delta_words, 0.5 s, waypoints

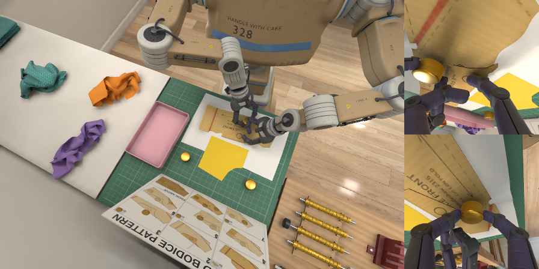R 131 711 312, 28 90 -32, 80 -4 60, 28, tips 0 -22 145, 0 23 146. L 118 723 251, -49 87 11, 9 18 -98, 0, tips 0 0 146, 0 -11 108. Base. Camera 1522, -7 94 34, 100 7 0

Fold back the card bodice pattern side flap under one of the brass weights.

R right 0 close 15t500520492i500471487 L right 0t500500500i500500500 B500500500
